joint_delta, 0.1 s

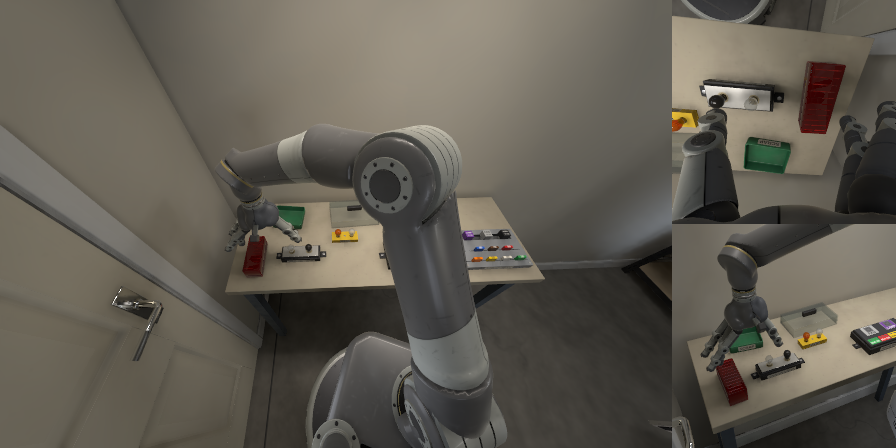R joints -39 34 32 91 -40 72 -56, 330 520 121, 0 0 -100, -40 92 0, 152, tips 0 -92 177, 30 120 161, 0 90 178, -30 121 160. Torso joints 687. Base. Camera 11 181 729, 58 20 -79, 32 -95 0

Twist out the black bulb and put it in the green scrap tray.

R501496497504504498514498t500507499i500504496m500492500r500504496 B500500500
